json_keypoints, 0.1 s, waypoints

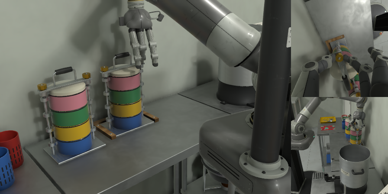R 610 127 254, -6 1 -100, -99 14 6, 19, tips 0 -23 175, 30 94 176, 0 19 178, -30 94 176. Camera -450 570 559, 85 -37 -38, -41 -91 -4
{"arm": {"points": [617.3, 126.5, 373.6, 629.3, 124.6, 252.6, 591.1, 129.9, 255.0], "thumb": [0.0, -22.6, 175.4], "index": [30.3, 94.1, 175.9], "middle": [0.0, 19.3, 177.8], "ring": [-30.3, 94.5, 176.1]}}

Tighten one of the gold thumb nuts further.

{"arm": {"points": [616.8, 125.5, 374.3, 621.3, 124.3, 253.8, 598.2, 129.4, 255.2], "thumb": [0.0, -4.8, 167.9], "index": [30.3, 94.2, 175.8], "middle": [0.0, -8.1, 164.8], "ring": [-30.3, 94.9, 176.0]}}
